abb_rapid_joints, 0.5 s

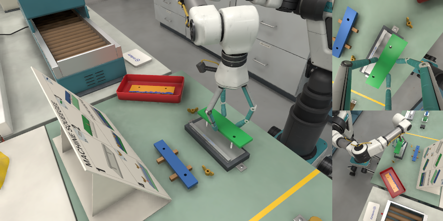R joints 113 28 -100 85 -77 88 62, 577 -40 922, 0 0 -100, -100 10 0, 58, tips 0 -39 199, 28 19 199, -27 19 199. Torso joints 246. Camera 1009 277 1427, -43 -62 -66, -78 62 -7
MoveAbsJ [112.6,27.6,-100.1,85.3,-76.7,88.1,61.8], vmax, fine, tool0;
g_MoveTo 58.1;
Set_thumb [0.0,-39.3,199.0];
Set_index [27.9,18.9,198.7];
Set_middle [-27.4,19.1,198.7];
Set_torso [246.5];

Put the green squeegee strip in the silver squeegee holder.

MoveAbsJ [112.0,27.8,-100.4,85.4,-77.4,87.7,61.8], vmax, fine, tool0;
g_MoveTo 43.5;
Set_thumb [0.0,-29.4,198.1];
Set_index [22.9,10.9,197.7];
Set_middle [-22.4,10.1,197.7];
